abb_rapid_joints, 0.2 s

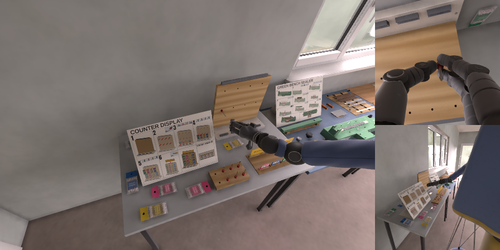R joints 73 69 -116 120 24 -35 0, 786 -333 938, 89 23 -39, -14 96 24, 0, tips 0 -12 177, 15 8 178, -15 10 178. Torso joints 779. Base. Camera 136 -15 1598, 71 -5 -70, -8 -100 -1
MoveAbsJ [73.0,69.2,-116.1,119.7,24.4,-35.3,-0.3], vmax, fine, tool0;
g_MoveTo 0.0;
Set_thumb [0.0,-12.0,176.5];
Set_index [15.2,8.2,178.0];
Set_middle [-15.2,10.4,178.5];
Set_torso [778.9];
Set_base [0.0,0.0,0.0];

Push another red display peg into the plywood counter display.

MoveAbsJ [68.0,65.3,-117.2,110.3,44.3,-25.6,-10.0], vmax, fine, tool0;
Set_thumb [0.0,-8.4,175.9];
Set_index [15.2,6.7,177.5];
Set_middle [-15.2,6.6,177.8];
